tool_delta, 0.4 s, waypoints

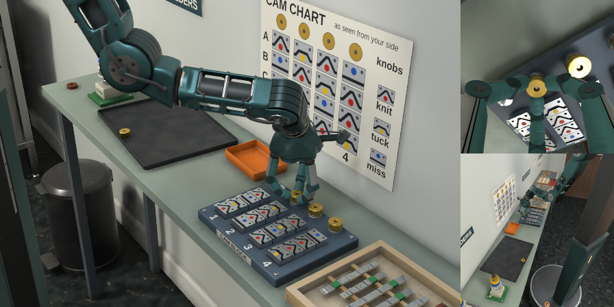R 121 682 1018, 3 100 0, -43 1 -90, 19, tips 0 -20 151, 16 9 151, -13 8 149. Base. Camera 729, -1 50 87, 100 1 0

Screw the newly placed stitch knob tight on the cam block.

R501498499498498584485t500521489i474485482m519489488 B500500500
